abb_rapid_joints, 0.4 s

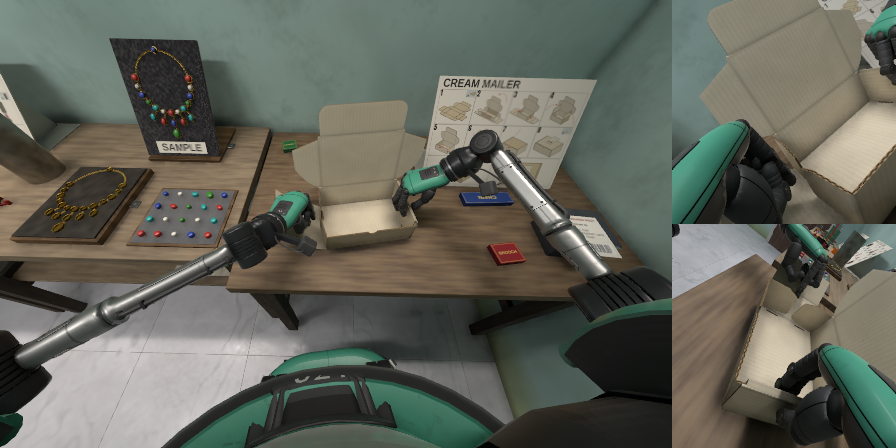R joints 30 44 -20 88 87 -85 -66, 472 -246 56, -5 8 -100, 16 98 7, 1, tips 8 38 123, 23 53 124, 7 56 124, -10 43 56, -22 41 51. L joints 35 43 -62 119 0 -44 66, 471 7 65, 31 -33 -89, -86 30 -41, 0, tips 21 -44 80, 17 -47 124, 6 -43 74, -10 -40 66, -22 -39 60. Torso joints 261. Base. Head -7 49. Camera 122 -9 524, 57 -8 -82, -12 -99 1
T_ROB_R: MoveAbsJ [30.2,44.3,-19.9,87.9,87.3,-84.6,-65.8], vmax, fine, tool0;
T_ROB_R: g_MoveTo 1.4;
T_ROB_R: Set_thumb [7.5,38.4,122.9];
T_ROB_R: Set_index [23.4,53.3,124.4];
T_ROB_R: Set_middle [7.1,56.3,124.5];
T_ROB_R: Set_ring [-10.3,43.0,55.9];
T_ROB_R: Set_little [-21.9,41.3,50.8];
T_ROB_L: MoveAbsJ [34.5,43.1,-62.5,118.6,-0.4,-43.8,65.5], vmax, fine, tool0;
T_ROB_L: g_MoveTo 0.0;
T_ROB_L: Set_thumb [20.8,-44.3,80.1];
T_ROB_L: Set_index [17.2,-47.5,124.4];
T_ROB_L: Set_middle [6.3,-43.3,74.4];
T_ROB_L: Set_ring [-9.7,-39.9,66.2];
T_ROB_L: Set_little [-22.4,-38.7,60.0];
Set_torso [261.0];
Set_base [0.0,0.0,0.0];
Set_head [-6.7,48.7];

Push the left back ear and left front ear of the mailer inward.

T_ROB_R: MoveAbsJ [30.2,44.1,-20.1,87.4,87.2,-84.6,-66.3], vmax, fine, tool0;
T_ROB_R: g_MoveTo 0.0;
T_ROB_R: Set_thumb [14.6,74.4,103.8];
T_ROB_R: Set_index [21.4,42.2,119.4];
T_ROB_R: Set_middle [4.1,33.2,109.5];
T_ROB_R: Set_ring [-10.7,43.4,56.1];
T_ROB_R: Set_little [-21.5,41.3,50.8];
T_ROB_L: MoveAbsJ [39.0,37.2,-65.4,118.6,7.5,-54.9,60.6], vmax, fine, tool0;
T_ROB_L: Set_thumb [20.9,-44.2,81.1];
T_ROB_L: Set_index [17.0,-47.9,124.8];
T_ROB_L: Set_middle [6.3,-43.2,74.3];
T_ROB_L: Set_ring [-9.8,-39.9,66.6];
T_ROB_L: Set_little [-22.7,-38.8,60.6];
Set_base [0.0,0.1,0.0];
Set_head [-6.8,48.6];
